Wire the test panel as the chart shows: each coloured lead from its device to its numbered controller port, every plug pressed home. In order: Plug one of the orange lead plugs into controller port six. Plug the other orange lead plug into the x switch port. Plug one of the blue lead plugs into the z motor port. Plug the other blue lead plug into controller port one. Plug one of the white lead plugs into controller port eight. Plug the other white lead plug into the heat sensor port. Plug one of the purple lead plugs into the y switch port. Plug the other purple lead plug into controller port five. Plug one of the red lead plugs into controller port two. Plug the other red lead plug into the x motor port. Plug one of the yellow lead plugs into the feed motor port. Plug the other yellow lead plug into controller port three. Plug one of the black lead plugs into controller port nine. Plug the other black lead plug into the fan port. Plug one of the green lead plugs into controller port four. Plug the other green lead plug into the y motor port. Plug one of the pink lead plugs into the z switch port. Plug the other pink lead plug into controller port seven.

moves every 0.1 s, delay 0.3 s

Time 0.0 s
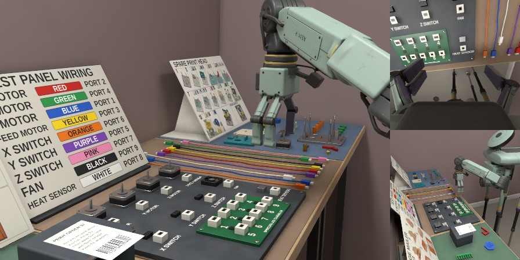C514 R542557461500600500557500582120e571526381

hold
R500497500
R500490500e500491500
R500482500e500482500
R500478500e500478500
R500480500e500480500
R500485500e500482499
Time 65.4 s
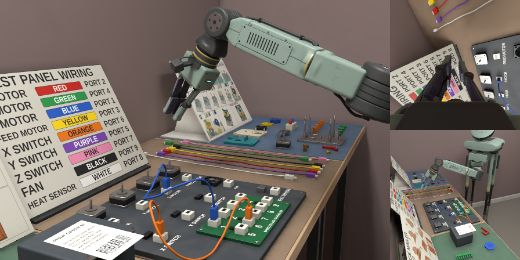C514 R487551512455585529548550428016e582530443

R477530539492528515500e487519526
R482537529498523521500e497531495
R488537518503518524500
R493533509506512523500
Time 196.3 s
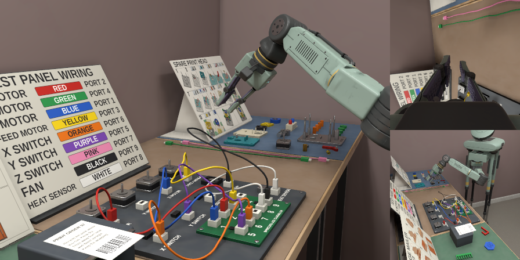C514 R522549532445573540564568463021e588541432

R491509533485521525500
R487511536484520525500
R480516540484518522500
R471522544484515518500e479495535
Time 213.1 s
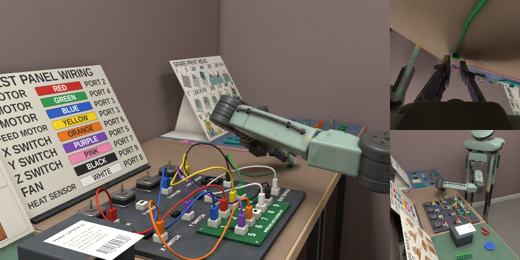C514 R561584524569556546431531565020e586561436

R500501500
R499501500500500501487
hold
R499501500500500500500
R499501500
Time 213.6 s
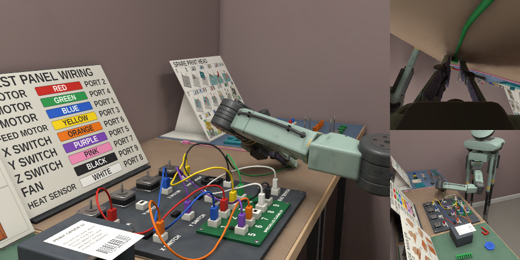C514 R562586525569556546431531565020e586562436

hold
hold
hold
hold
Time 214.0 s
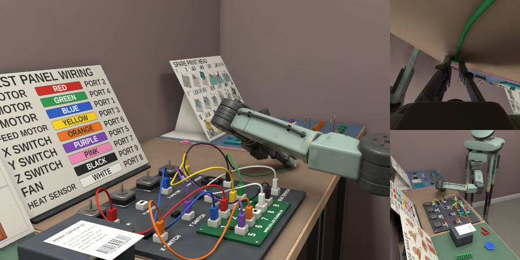C514 R562586524569556546431531565016e586562436

hold
hold
R499492501498500504500
R499481500496500507500e498475497
R498468498494500510500e499464496
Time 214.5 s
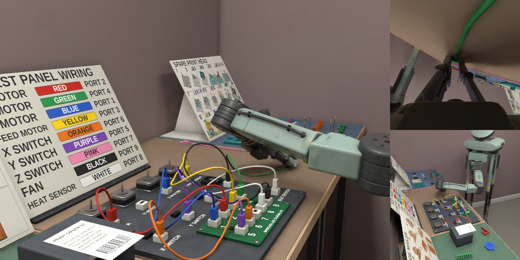C514 R562586524569556546431531565015e586562436

R494459494492500513500
R486454486492500517500
R478451479493501521500
R474451475494504523500
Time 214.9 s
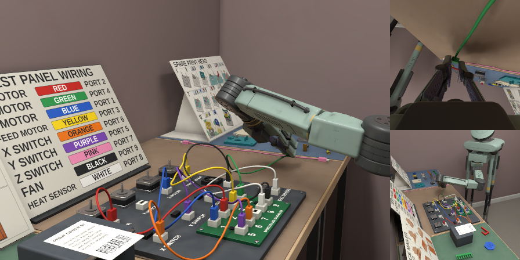C514 R561576524561567542427527563015e586553435

R471451473495506526500e510456499
R468457470495509528500e512464497
R464464466495511529500e514472495
R459477462495513530500
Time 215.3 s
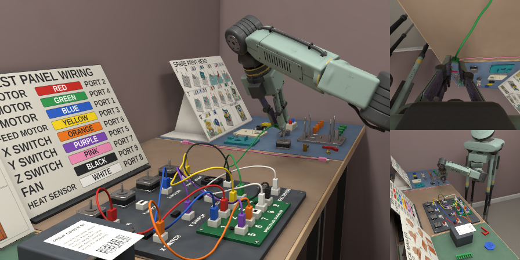C514 R551554514537587532424509564015e588534434

R454486458494515530500
R453495457492516529500e514502485
R452500456491517528500e515506483
R452502456490517526500e513511483
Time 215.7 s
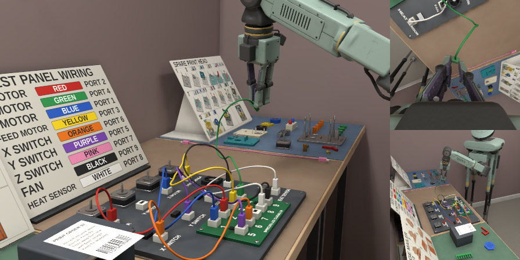C514 R535540499500597522439482577015e594521432

R451502456489517525500e511514484
R451503456489516522500e508513488
R452503457489515519500
R452503456489514515500
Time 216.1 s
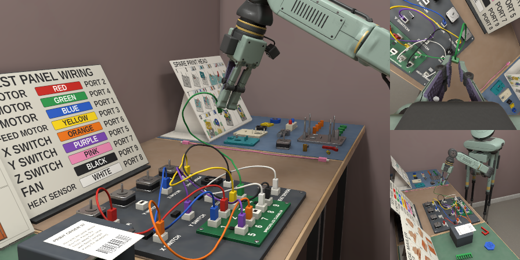C514 R514539480466593514470475592015e599524426

R453505458490512512500e494509502
R453515460491511508500
R459527465493509505500
R473544477494508503500
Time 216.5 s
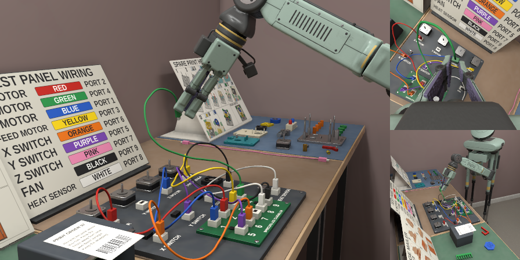C514 R493539461446584510497486599015e600529423

R487555489494507502500e503529492
R495554497496505501500e505528491
R499545500498503500500e505525493
R500534500e504517495
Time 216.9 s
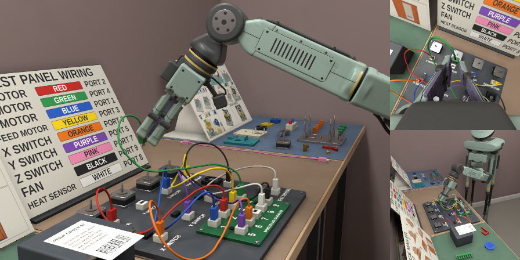C514 R478553448442581509511497599015e595536425

R500523500
R500512501
R501508501500500500500
hold
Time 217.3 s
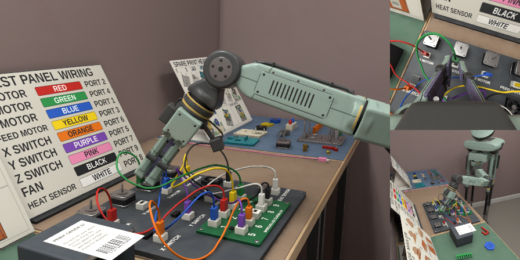C514 R477570448442581508515500599015e597546422

R500501499
hold
hold
hold
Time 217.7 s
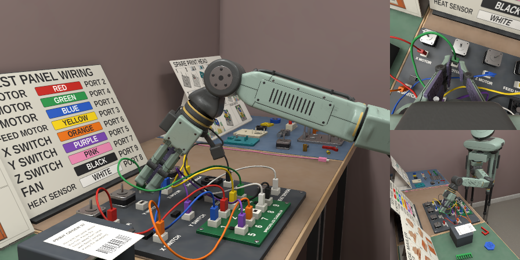C514 R478573448442581509515500599015e598548422

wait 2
R500505500
R501509501
R501510501
R500508500
R500506500
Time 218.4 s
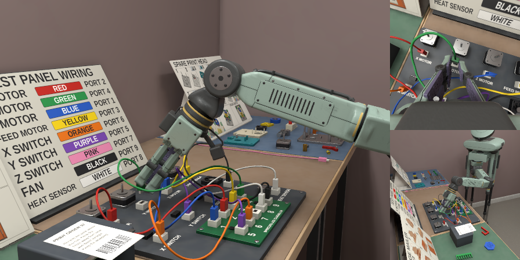C514 R478574448442581509515500599015e598549422

R500505500
R500504500
R500505500
R500508500
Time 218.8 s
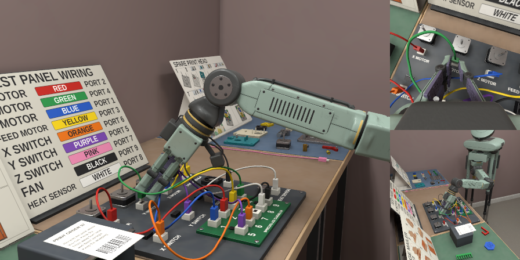C514 R478578448442581509515500599015e598551421

R499510500
R498513501
R498515501
R498516501
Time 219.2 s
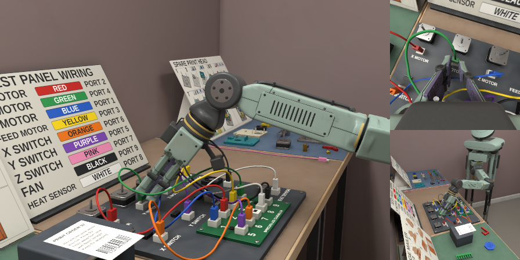C514 R478579448441580509515500599015e599552421

R498517501
hold
hold
R499509501
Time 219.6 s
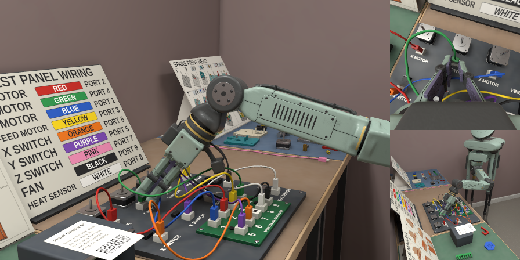C514 R478579448439579509515501599015e599553421

R499506500
R500503500
R500502500
R500501500500500499500
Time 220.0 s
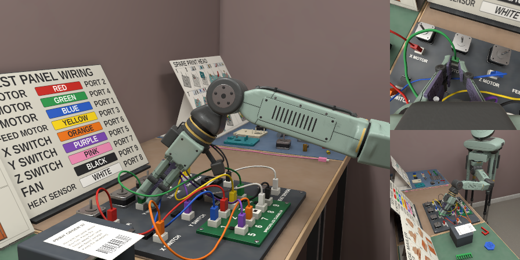C514 R478580448440579509515500599015e599554421

hold
hold
R500501500500500499510
R500501500500500499508
